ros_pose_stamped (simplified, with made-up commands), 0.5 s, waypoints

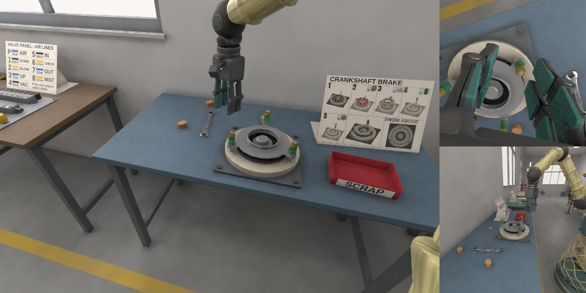R 716 -218 289, -1 0 -100, 91 42 -1, 44. Base. Camera 133 -25 608, 75 -22 -62, -28 -96 0
pose: {position: {x: 0.7163, y: -0.2179, z: 0.2891}, orientation: {x: -0.540, y: -0.841, z: 0.004, w: 0.003}}
gripper: {position: 0.0443}
base: {forward: 0.0000, left: 0.0000, turn_left: 0.000}

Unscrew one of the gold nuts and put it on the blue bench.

pose: {position: {x: 0.7691, y: -0.2495, z: 0.2525}, orientation: {x: -0.864, y: -0.504, z: 0.004, w: -0.002}}
